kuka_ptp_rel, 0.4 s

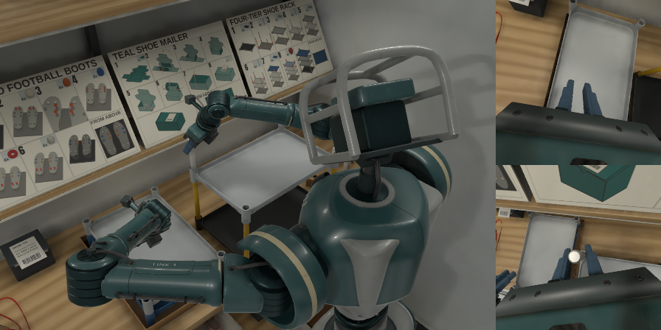R joints 85 14 -74 68 62 -75 34, 656 -28 342, 50 17 -85, 32 -95 0, 25. L joints 96 50 -116 107 53 -53 71, 546 231 209, 55 -2 -84, -4 -100 0, 18. Torso joints 506. Base. Camera -310 601 1127, 60 -53 -60, -67 -74 -1

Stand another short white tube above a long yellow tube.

R: PTP_REL {A1 1.04, A2 1.17, A3 0.79, A4 2.61, A5 0.60, A6 -2.08, A7 0.93}
R: GRIP(33.8)
L: PTP_REL {A1 0.01, A2 -0.01, A3 0.00, A4 0.06, A5 -0.05, A6 -0.05, A7 0.07}
